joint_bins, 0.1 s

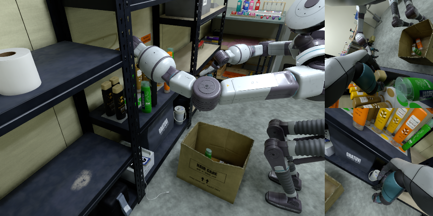R joints 98 58 -69 119 46 -76 61, 716 -224 578, -15 0 -99, 99 -1 -15, 51, tips 21 22 153, 30 93 155, 6 94 155. L joints 121 34 -58 59 112 -98 -114, 933 211 803, 32 -29 -90, 68 73 1, 31, tips 22 -33 153, 30 -84 154, 6 -84 154. Torso joints 165. Base. Camera 350 1212 1339, 38 -74 -55, -89 -46 0

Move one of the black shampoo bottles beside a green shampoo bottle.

128 128 128 128 128 128 128 109 128 128 128 128 128 128 128 128 128 128 128 128 128 128 128 128 34 128 128 128 128 128 128 128 128 128 128 128 128 128
